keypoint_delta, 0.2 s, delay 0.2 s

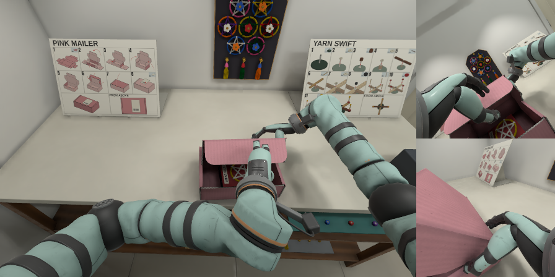R 173 470 401, -43 68 -59, -68 18 71, 81, tips 13 -9 102, 18 84 105, 3 90 105. L 124 358 264, 29 80 52, 2 54 -84, 41, tips 13 -13 105, 18 -65 105, 3 -67 105. Base. Head 0 35. Camera 1318, 0 72 70, 100 0 0

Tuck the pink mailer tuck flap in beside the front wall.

R501502499491503510508498491t495504500i501490502m500500500 L504488503493502494493512489t500500499m500501500
